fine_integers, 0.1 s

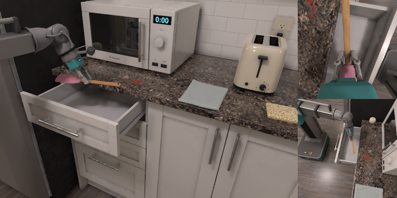R 218 744 950, 38 25 -89, 29 -95 -14, 15. Camera 785 131 1318, -37 79 -49, 89 45 3
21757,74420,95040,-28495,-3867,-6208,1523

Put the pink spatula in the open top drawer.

21754,74419,93847,-28489,-3881,-6208,32
